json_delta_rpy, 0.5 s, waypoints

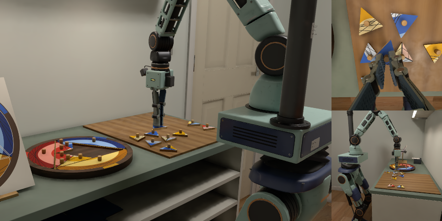R 458 8 87, 0 0 -100, 24 -97 0, 10. Base. Camera -410 918 410, 66 -72 -22, -73 -68 4

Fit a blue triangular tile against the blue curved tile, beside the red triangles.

{"arm": {"position": {"x": 40.7, "y": 100.5, "z": 0.1}, "rotation": {"roll": 0.6, "pitch": 0.2, "yaw": -40.5}, "grip": 0.05}, "base": {"forward": 0.0, "left": 0.3, "turn_left": 0.0}}
